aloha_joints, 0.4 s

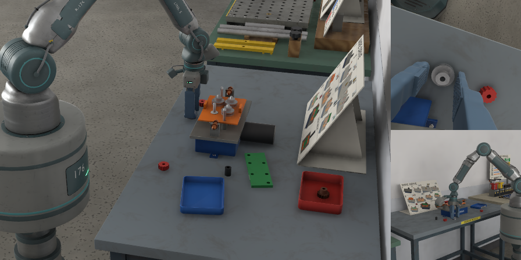R joints -47 41 107 7 29 39, 389 408 22, -1 8 -100, -4 100 8, 46. Torso joints 208. Base. Camera 867 -1450 941, -22 86 -46, 97 25 2
[-0.823, 0.707, 1.872, 0.122, 0.512, 0.673, 0.51, 0.208, 0.000, 0.000, 0.000]

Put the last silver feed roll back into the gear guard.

[-0.819, 0.720, 1.883, 0.128, 0.486, 0.663, 0.51, 0.208, 0.000, 0.000, 0.000]
